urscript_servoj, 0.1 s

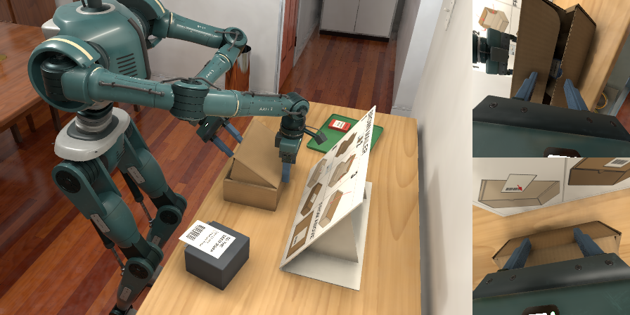R joints 87 1 -110 44 102 -74 46, 591 -40 72, 1 0 -100, -7 -100 0, 85. L joints 73 23 -112 124 2 -80 20, 420 -7 99, 79 -29 -54, -56 3 -83, 54. Torso joints 428. Base. Camera 664 -1048 831, -18 79 -59, 97 23 1
servoj([1.5128, 0.0214, -1.9140, 0.7658, 1.7723, -1.2846, 0.7994]) # right
rq_move(59) # right
servoj([1.2722, 0.4072, -1.9511, 2.1673, 0.0307, -1.4049, 0.3425]) # left
rq_move(131) # left
set_torso([0.428])
set_base([0.000, 0.000, 0.0000])

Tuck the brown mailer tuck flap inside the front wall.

servoj([1.5121, 0.0196, -1.9127, 0.7631, 1.7757, -1.2900, 0.7916]) # right
servoj([1.2530, 0.3728, -1.9577, 2.1363, 0.0513, -1.4448, 0.3443]) # left
set_base([0.000, 0.000, -0.0001])
